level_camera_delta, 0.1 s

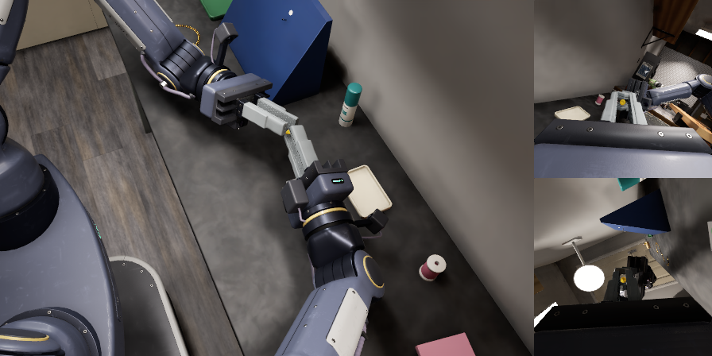R 62 578 415, -28 -6 96, -31 95 -3, 9. L 46 569 434, 74 -18 -64, -65 -42 -64, 18. Camera 721, 3 86 51, 100 -4 0

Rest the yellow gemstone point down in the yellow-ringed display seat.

R500500500500500500499 L500500500500500500491
